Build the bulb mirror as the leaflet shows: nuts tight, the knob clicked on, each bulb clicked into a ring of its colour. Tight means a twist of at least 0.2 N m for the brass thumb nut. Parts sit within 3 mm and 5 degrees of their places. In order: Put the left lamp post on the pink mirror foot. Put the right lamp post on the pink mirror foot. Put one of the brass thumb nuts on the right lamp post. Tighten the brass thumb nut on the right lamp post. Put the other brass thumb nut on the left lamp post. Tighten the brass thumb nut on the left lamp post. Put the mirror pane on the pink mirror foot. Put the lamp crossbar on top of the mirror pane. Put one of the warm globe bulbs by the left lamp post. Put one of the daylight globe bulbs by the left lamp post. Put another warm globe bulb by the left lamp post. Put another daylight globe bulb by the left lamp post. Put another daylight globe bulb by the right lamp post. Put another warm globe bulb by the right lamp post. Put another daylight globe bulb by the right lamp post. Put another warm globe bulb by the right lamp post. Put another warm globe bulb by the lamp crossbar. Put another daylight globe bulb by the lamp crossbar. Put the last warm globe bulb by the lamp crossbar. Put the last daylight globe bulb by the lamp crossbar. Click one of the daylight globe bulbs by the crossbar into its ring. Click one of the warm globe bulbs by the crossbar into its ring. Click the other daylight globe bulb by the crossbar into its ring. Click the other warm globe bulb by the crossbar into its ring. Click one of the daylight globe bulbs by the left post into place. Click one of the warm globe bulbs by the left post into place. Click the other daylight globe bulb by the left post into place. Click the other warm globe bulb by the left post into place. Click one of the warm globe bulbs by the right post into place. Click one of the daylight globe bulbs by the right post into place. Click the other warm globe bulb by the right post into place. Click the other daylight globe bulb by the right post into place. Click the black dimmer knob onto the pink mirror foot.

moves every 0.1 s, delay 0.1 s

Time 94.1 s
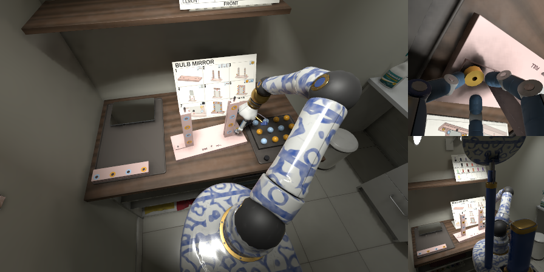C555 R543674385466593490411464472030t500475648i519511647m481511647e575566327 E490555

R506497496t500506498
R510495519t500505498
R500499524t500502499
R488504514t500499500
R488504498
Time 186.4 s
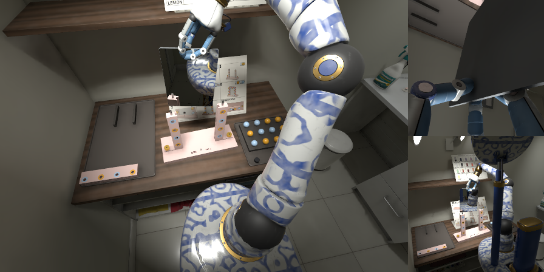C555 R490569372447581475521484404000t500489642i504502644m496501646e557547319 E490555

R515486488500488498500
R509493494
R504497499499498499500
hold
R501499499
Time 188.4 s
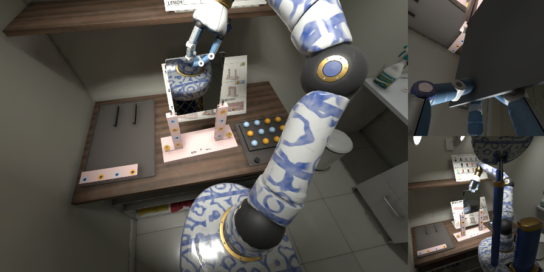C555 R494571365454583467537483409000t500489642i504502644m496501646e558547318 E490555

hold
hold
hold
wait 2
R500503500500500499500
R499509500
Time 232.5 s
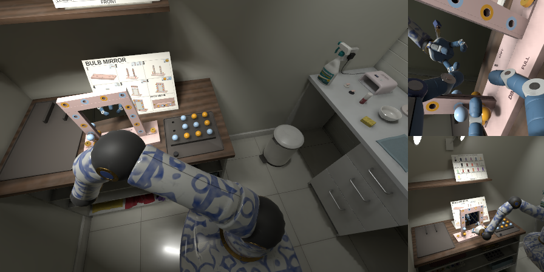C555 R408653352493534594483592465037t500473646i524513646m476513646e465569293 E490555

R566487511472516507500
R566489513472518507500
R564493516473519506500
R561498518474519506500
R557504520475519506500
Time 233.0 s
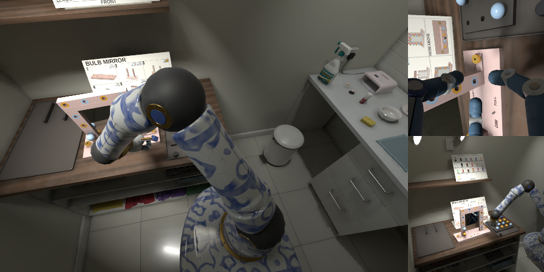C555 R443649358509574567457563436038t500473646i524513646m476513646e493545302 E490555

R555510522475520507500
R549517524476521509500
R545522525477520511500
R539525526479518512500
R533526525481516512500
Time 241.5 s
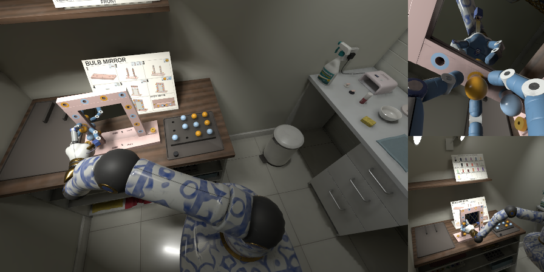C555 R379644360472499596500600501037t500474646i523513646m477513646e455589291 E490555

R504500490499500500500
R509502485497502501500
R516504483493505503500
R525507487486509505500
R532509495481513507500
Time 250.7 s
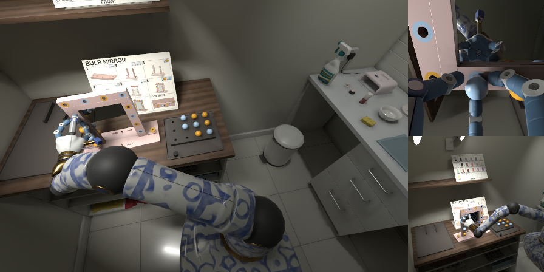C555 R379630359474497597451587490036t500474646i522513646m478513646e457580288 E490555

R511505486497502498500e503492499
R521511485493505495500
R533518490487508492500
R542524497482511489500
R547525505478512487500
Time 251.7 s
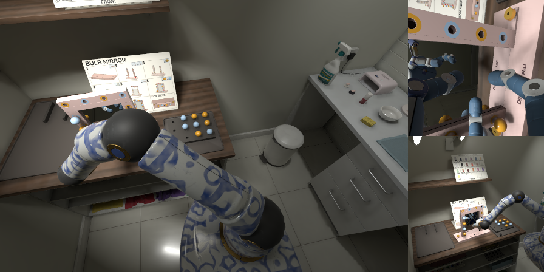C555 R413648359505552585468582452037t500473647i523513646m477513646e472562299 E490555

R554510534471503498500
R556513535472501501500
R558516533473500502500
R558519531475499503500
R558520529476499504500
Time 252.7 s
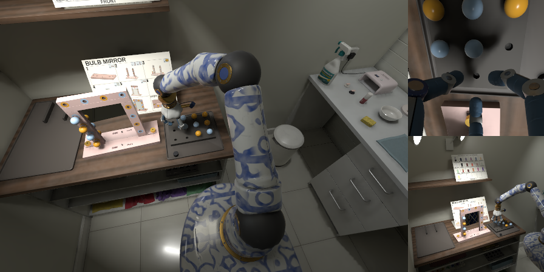C555 R471664387503599510467510406037t500473647i523513646m477513646e523559335 E490555

R513502506495500501500
R504501502498500500500
hold
hold
R500507500
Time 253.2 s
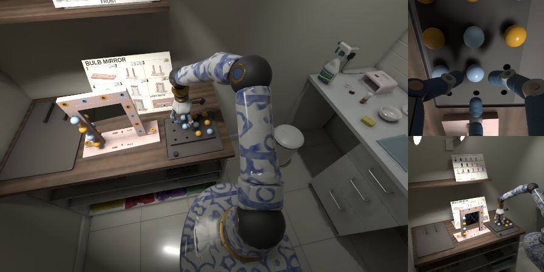C555 R479666390500600500466500406037t500473647i523513646m477513646e529564339 E490555

R499515500
R499520500
R500519500t500503500i498499501m502499501
R500515499t500505500i497498501m504498501
R500510500t500505500i496498500m504498500
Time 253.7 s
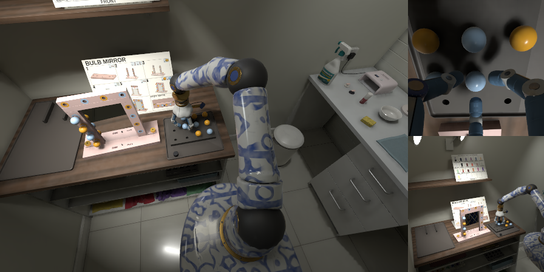C555 R478673390500600500466500406036t500474647i523513646m477513646e528567341 E490555

R500505500t500505500i495497500m505497500
Rt500505500i495497500m505497500
Rt500503500i495497500m505497500
Rt500502499i498499499m502499499
Rt500506497i494496496m507496496
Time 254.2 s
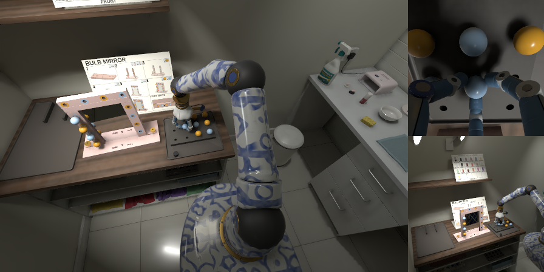C555 R478676390500600500466500406025t500480647i518510648m481511648e527568342 E490555

Rt500510495i489493493m512493493
Rt500512495i486492493m515491492
R500495500
R500490500i486493493
R500483498501498498500e502492496
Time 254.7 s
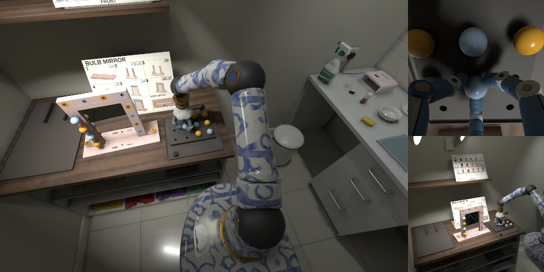C555 R478675390500600500466500406023t500481646i517509646m483510646e527568342 E490555

R499478496502494496500
R498478494503488492500
R498481491505483488500
R497486489506480485500
R497489488507477483500
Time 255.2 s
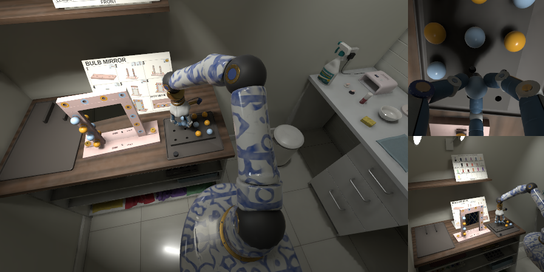C555 R478666387510599506482508402023t500481646i517510646m483510646e525562337 E490555

R496491490508476483500
R495493491509476483500
R494494492509476483500
R493496493509477482500
R492497494509477483500
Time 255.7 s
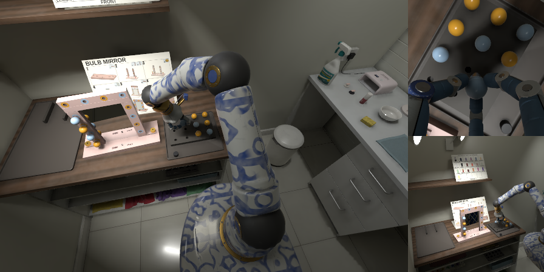C555 R477661383532590530530520407023t500481646i517510646m483510646e513556330 E490555

R491498495509477483500
R491499495509477482500
R489500495510477482500
R488501495510478483500
R487502495510478483500e479509494
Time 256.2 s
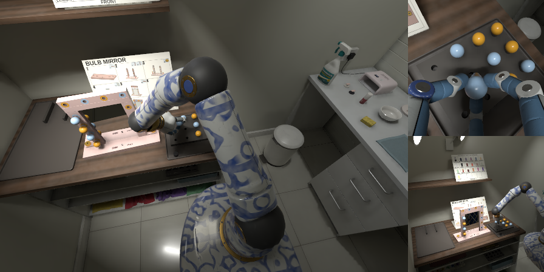C555 R472660381539570559572517432023t500481646i517510646m483510646e500556324 E490555

R486502494511478482500
R484503493511477482500
R481503491511477483500t500511495m513490493
R480504489511478483500
R477506487512478483500
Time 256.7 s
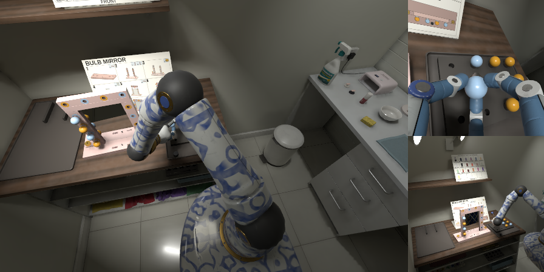C555 R463660379527545585595499470023t500481646i517510646m483510646e488562320 E490555

R474508486513478483500
R470511485514478484500
R466513483514478484500e470532490
R461516482515479485500
R459519484515480486500
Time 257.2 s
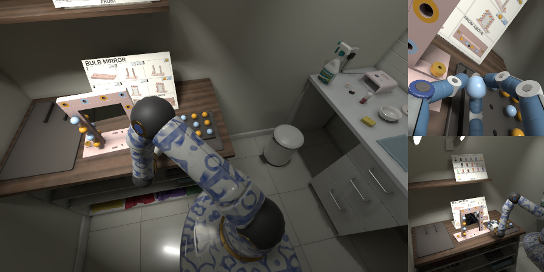C555 R447664372499519598596472506023t500481646i517510646m483510646e473574315 E490555

R463518489513483488500
R469515494511487491500
R480509500507492495500
R490504503503496497500
R497501503
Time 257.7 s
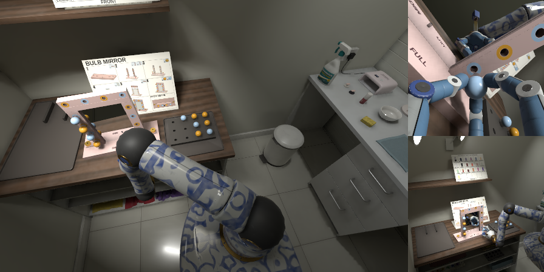C555 R429672367475500597584451522023t500481646i517510646m483510646e461592307 E490555

R499500502
hold
hold
R500499503
R500499507e503499505
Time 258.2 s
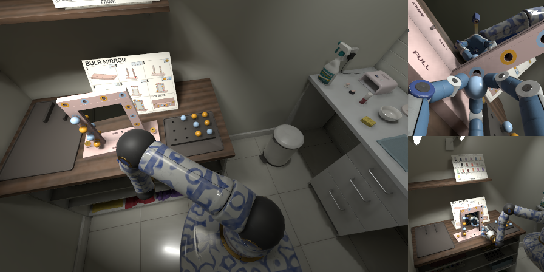C555 R428672368473500596583450523023t500481646i517510646m483510646e461592307 E490555

R499499509e504502508
R499499509e502501504
R499500507e501501502
R499500505
hold
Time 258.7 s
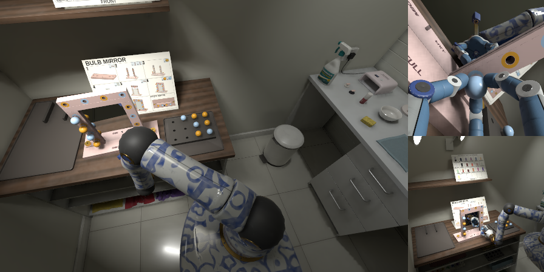C555 R427672372473500596583450523023t500481646i517510646m483510646e462592309 E490555

R500499502
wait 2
Rt500509496i490495495m510493495
Rt500503499i496498499m503497499
Rt500499500i501500500m499500500
Rt500499500i501501500m499501500
Rt500498500i501501500m498501500
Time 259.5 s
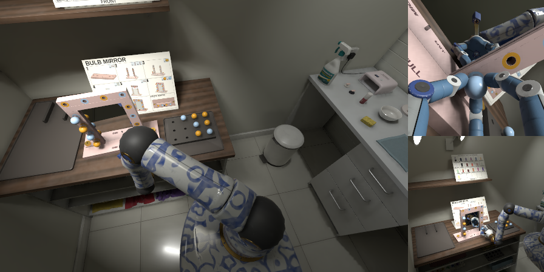C555 R427672372473500596583450523025t500480647i518510646m482510647e462592310 E490555

R500500501t500498500i502501500m498501500
Rt500495500i505503500m496503500
Rt500495500
Rm497502500
hold
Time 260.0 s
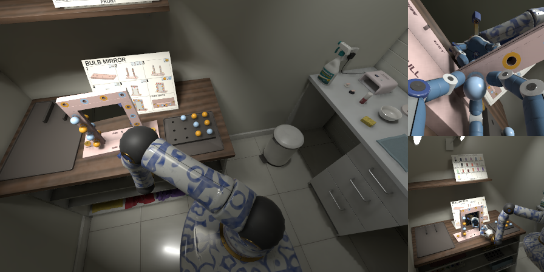C555 R427672372474500596583450523034t500474647i522512646m478513647e462592310 E490555

R501500499
R502500495
R503499489500500501500
R506498483498503503500
R509498479495506506500
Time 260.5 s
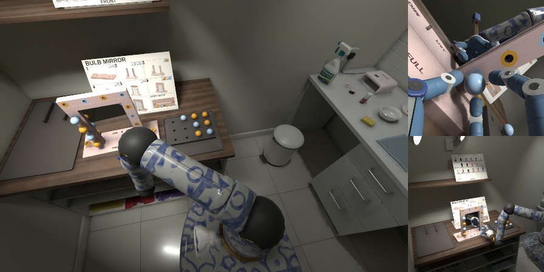C555 R428671369474500596584451523038t500473647i523513646m477513647e462592309 E490555

R511497480491511510500
R513496483488515515500e507486505
R514495488487518518500e511484510
R516495492486520519500e513483512
R517496497485520520500
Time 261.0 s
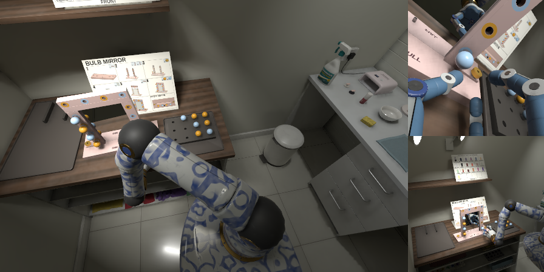C555 R435670360496515599597476508038t500473647i523513646m477513647e464585310 E490555

R518497502485520521500
R519497509485520520500
R520496514485520520500
R522496520484519520500
R524496525484519519500e542477525
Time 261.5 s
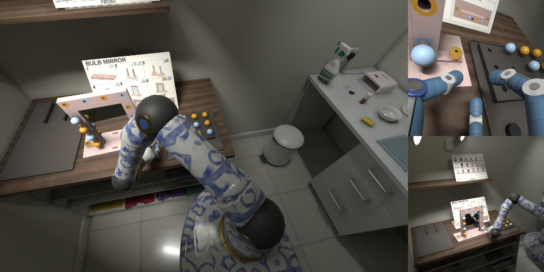C555 R446670363520544588596510473038t500473647i523513646m477513647e475575318 E490555

R526495530483519519500
R528495534482518518500
R529493537481518518500
R530493540481518518500
R533492543481518517500
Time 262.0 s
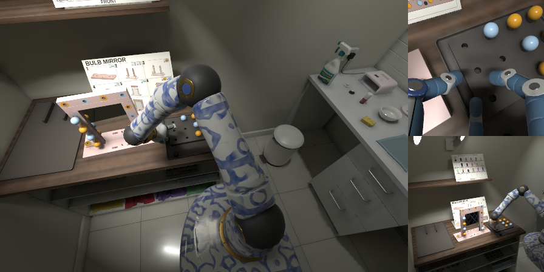C555 R461668380525576559574525437038t500473647i523513646m477513647e499563330 E490555

R535492543480518517500e555504522
R536493540480518517500e555513523
R539495538480517516500
R539498533480516515500
R537501527481515514500
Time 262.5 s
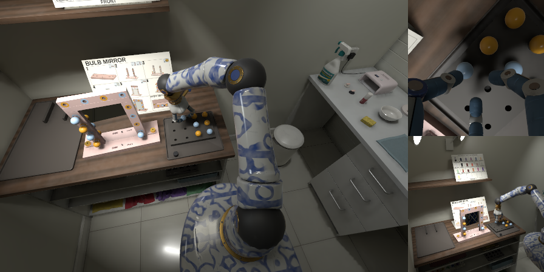C555 R479665400512597520541514410038t500473647i523513646m477513647e527567341 E490555

R529502520485511510500
R520502512490507506500
R509502505496504503500
hold
R500500500500500500500
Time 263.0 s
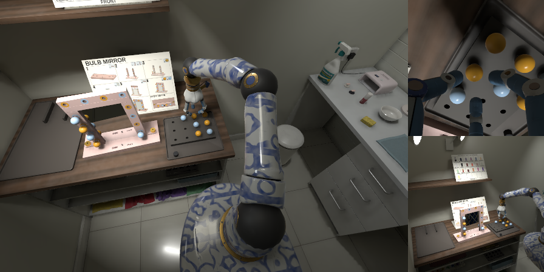C555 R490666407499600500526500403038t500473647i523513646m477513647e539577347 E490555

hold
hold
R499507500
R499515500
R499520500500500499500
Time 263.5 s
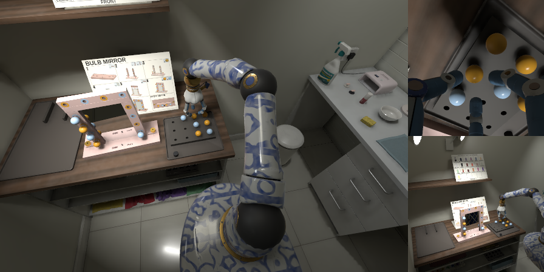C555 R490668407499600500526500403038t500473647i523513646m477513647e539578347 E490555

R499520500t500503500i498499500m503499500
R499516500t500506500i496498500m505497500
R500510500
R500505500t500506500i496498500m505497500
Rt500506500i496498500m505497500
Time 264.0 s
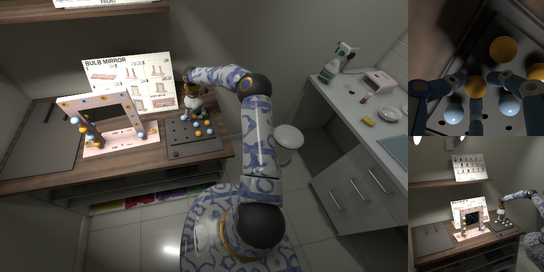C555 R489676407500600500526500403029t500478647i520512647m481511647e537583349 E490555

Rt500503500i496498500m505497500
Rt500502499i499499499m502499499
Rt500506497i494496497m507496496
Rt500510495i489494494m512493493
Rt500512494i486492493m515491492
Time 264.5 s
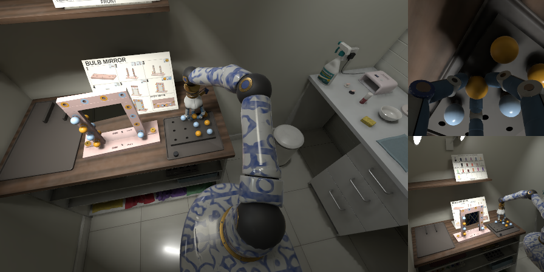C555 R489676407500600500526500403024t500481647i518511646m483510647e537583349 E490555

R500495500m514492493
R500490499
R498483497502498499500t500509496i489493495m512493494
R494478494504495496500t500507497i491494496m510494495
R487478489507490492500
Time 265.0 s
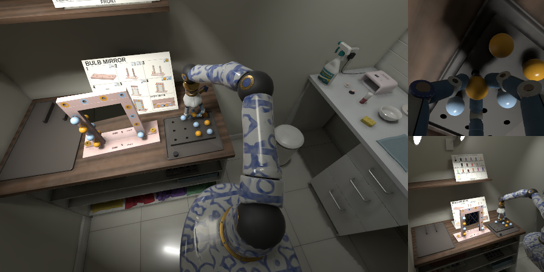C555 R489671406501600502528502404023t500482646i518511646m483510646e537580348 E490555

R481482484511486489500
R478487481514482486500e476473485
R476491478516480484500e471476484
R474494478516480484500
R475495478516480484500
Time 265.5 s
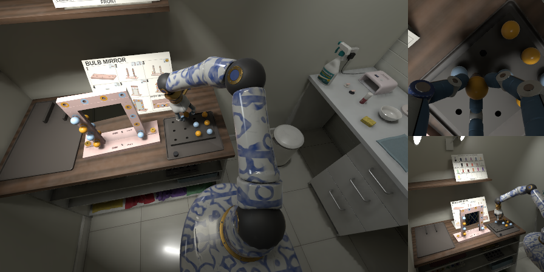C555 R478664398520594528557513419023t500481646i518511646m483510646e527566341 E490555

R476497478517481484500
R476499478517481484500
R475500479517481484500t500508497
R476500480517481483500t500507497
R476501480517481483500
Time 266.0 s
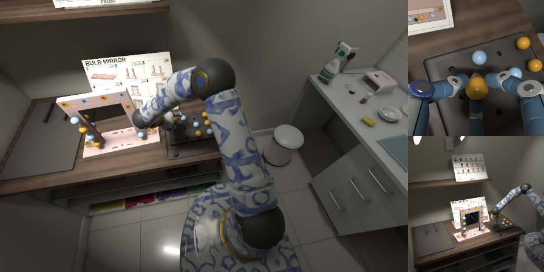C555 R466662388528572564585512449023t500481646i518510646m483510646e507561332 E490555

R475502480517481483500e464514490
R475502480517481483500t500509496i489493495m512493494
R474502481517481483500t500508497i490494496m510494495
R474501481517481484500t500509496i489493495m512493494
R474500482516481484500t500508497i491494496m510494495
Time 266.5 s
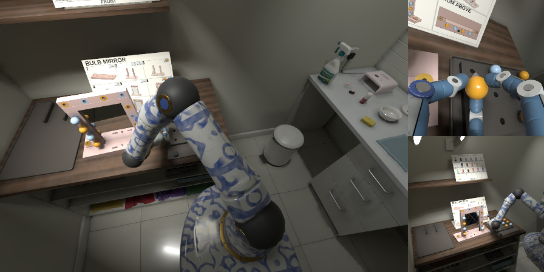C555 R452662378518540590598493484023t500481646i518510646m483510646e487568325 E490555

R473498481516481483500
R472497481516480483500i491495496
R473496482516480484500e477516484
R474495483515481484500e481514485
R477495489513483487500t500509496i489493494m512493494e486510488
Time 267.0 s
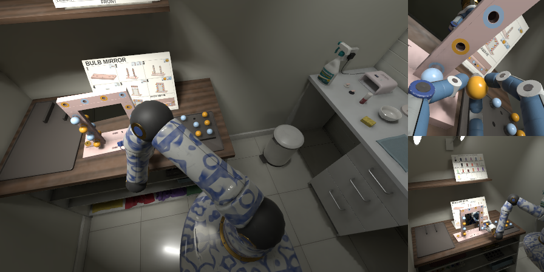C555 R436660369490510599592464513023t500481646i518510646m483510646e472577316 E490555

R482496494510487490500t500508497i491494495m510494495e491507491
R488497500506492494500i491494496
R493499503503496497500i492495496
R498499504
hold
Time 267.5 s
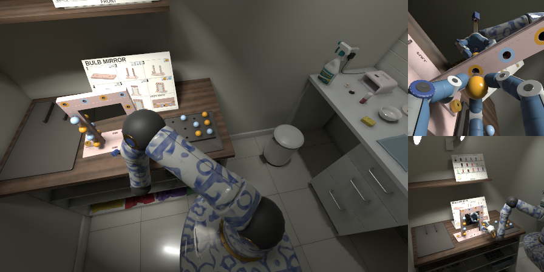C555 R428658367474500597584450522023t500481647i518510646m483509646e468579312 E490555

hold
hold
R499501504
R497501507
R497500509
R498500509
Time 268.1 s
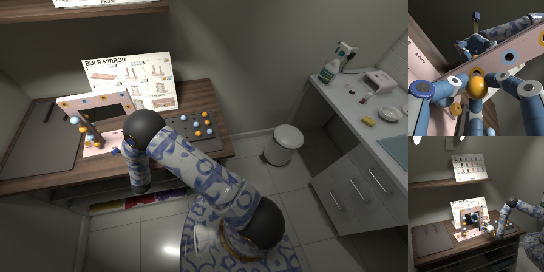C555 R428658369474500597584450522023t500481647i518510646m483509646e468580312 E490555

R499500508
R499500506
hold
R500500501
Ri491494496
hold
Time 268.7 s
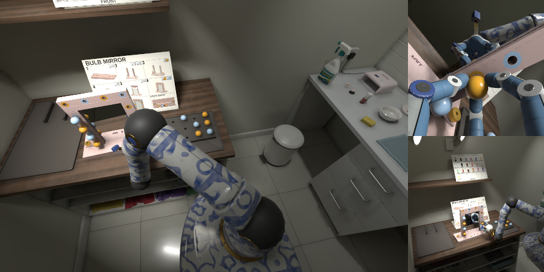C555 R427658372474500597584450522023t500481647i518510646m483509646e468580313 E490555

Rt500506498i493495497m508496497
Rt500502499i497499499m503499499
Rt500499500i500501500m499500500
Rt500499500i501501500m499501500
Rt500498500i502501500m498501500
Rt500498500i502501500m498501500
Rt500494500i505503500m495503500
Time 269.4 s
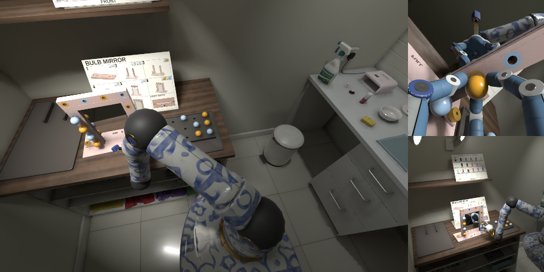C555 R427658372474500597584450522028t500479647i520511646m482511647e468580313 E490555

hold
Ri502501500
Rm498501500
hold
R501500495
R503499489
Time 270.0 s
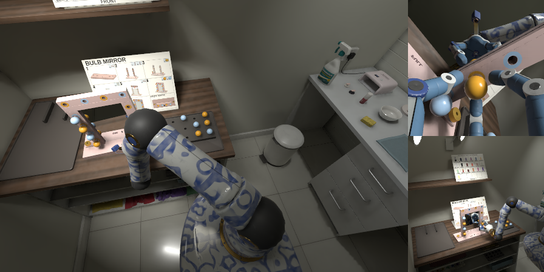C555 R427658372474500597584450522038t500473647i523513646m477513647e469580313 E490555

R507498483499502502500
R510498481496506505500e501495499
R512497483491512509500
R515496487488517512500
R516495490486520515500
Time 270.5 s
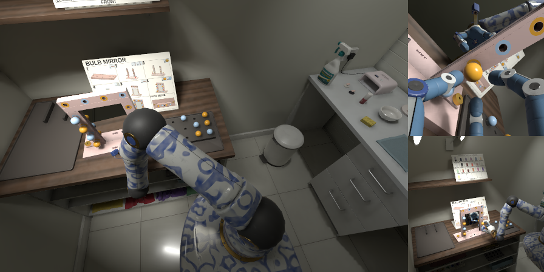C555 R431658364483505598589458518038t500473647i523513646m477514647e469578312 E490555

R517495493485521516500
R517494496485522517500
R517495498486523517500e518487511
R517497500486523517500e519489513
R517498503487522517500e520489513
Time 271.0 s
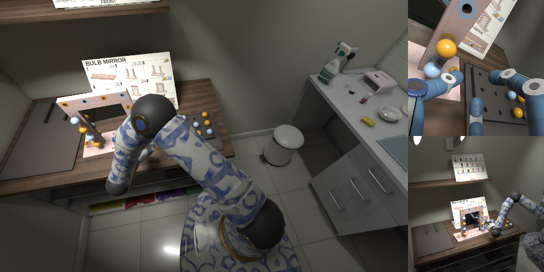C555 R441656361515530594598487489038t500473647i523513646m477514647e476570315 E490555

R518499507488522518500
R519500510489523518500
R521502512489523518500
R522504514490523519500
R524506517490523520500
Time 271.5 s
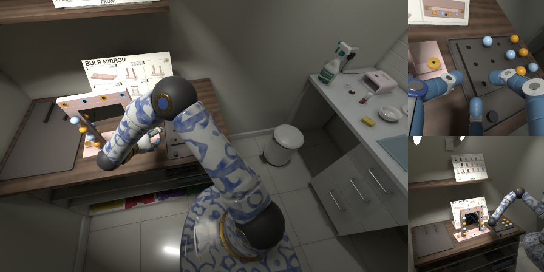C555 R452657364536557574586511450038t500473647i523513646m477514647e488564322 E490555

R525507520491523520500
R526508522491522519500e536496519
R526509524491522519500
R525509526491522519500
R523508527491523519500
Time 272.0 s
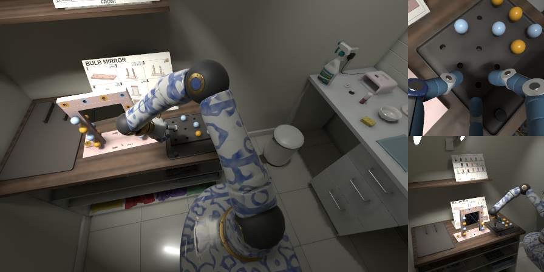C555 R465662373536581546550525417038t500473647i523513646m477514647e506561331 E490555

R520507530491523519500
R518506533490523518500
R514504535490523517500
R510503536490524517500
R506501535491523516500
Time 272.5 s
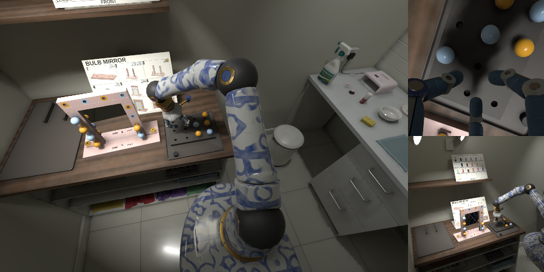C555 R474666389520596518502518402038t500473647i523513646m477514647e523566340 E490555

R503500533491521514500
R501500525493516510500e508525512
R501500517496511507500
R500499509
R499499502500501501500
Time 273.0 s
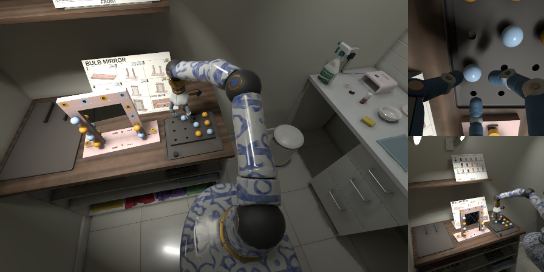C555 R475666403501600500467500406038t500473647i523513646m477514647e529579347 E490555

R499500500
hold
R500501500
R500507499
R500514499
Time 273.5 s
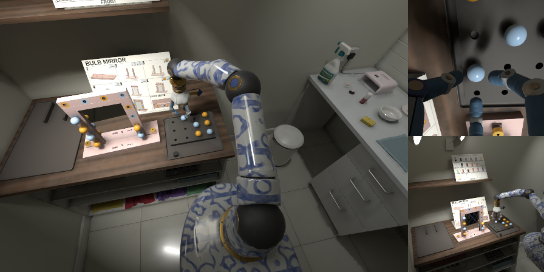C555 R475666404500600500466500406038t500473647i523513646m477514647e529580347 E490555

R500519500
R500520500t500504499i498499500m502499500
R500516500t500506499i496498500m504497500
R501510500t500506500
R501505500t500504500i496498500m504497500
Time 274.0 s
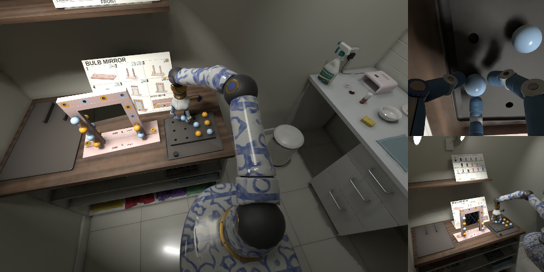C555 R475676404500600500466500406032t500477646i521512646m479512647e528584349 E490555

Rt500504500i496498500m505498500
R500500500m502499500
Rt500499500i496498500m500501500
Rt500503499i497498499m505497498
Rt500507497i493496496m510494495
